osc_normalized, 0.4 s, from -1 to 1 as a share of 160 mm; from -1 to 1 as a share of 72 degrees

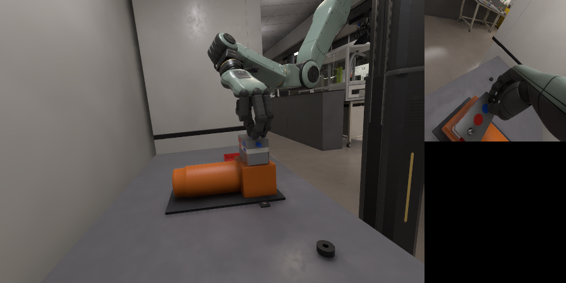R 418 466 184, -1 0 -100, -53 84 0, 17, tips 19 39 148, 31 75 149, 8 75 149, -14 51 68. Camera 391 964 260, 27 -94 -19, -96 -26 -10

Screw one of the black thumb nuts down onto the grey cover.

[-0.005, 0.002, 0.000, -0.002, -0.004, -0.478, 0.96, 0.000, 0.000, 0.000, 0.000, 0.000, 0.000, 0.000, 0.000, 0.000, 0.000, 0.000, 0.000]
